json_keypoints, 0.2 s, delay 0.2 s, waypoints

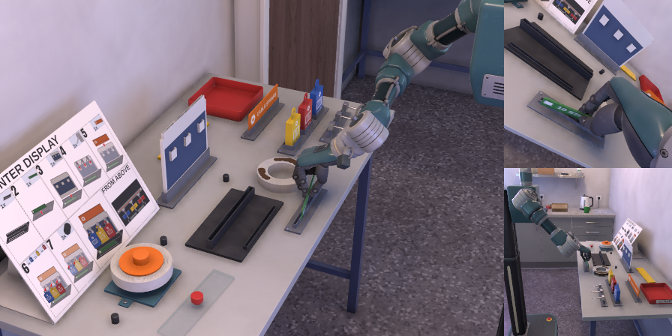R 435 63 837, 11 0 -99, 99 -1 11, 0, tips 14 38 124, 23 49 125, 7 52 125, -10 41 57, -22 41 52. Base. Camera -8 1510 1893, 31 -77 -55, -93 -37 0
{"arm": {"points": [421.7, 63.1, 956.3, 424.8, 63.3, 835.9, 444.7, 63.1, 838.1], "thumb": [14.4, 37.6, 124.4], "index": [23.4, 49.3, 125.3], "middle": [6.6, 52.4, 124.8], "ring": [-10.0, 41.5, 56.7], "little": [-21.6, 41.1, 51.8]}, "base": [0.0, 0.0, 0.000]}

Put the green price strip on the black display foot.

{"arm": {"points": [435.9, 81.1, 966.2, 439.6, 80.1, 845.9, 459.5, 79.7, 848.1], "thumb": [17.0, 52.2, 119.2], "index": [22.4, 46.2, 123.3], "middle": [6.1, 48.6, 122.9], "ring": [-10.1, 43.6, 55.6], "little": [-21.5, 41.9, 51.0]}}
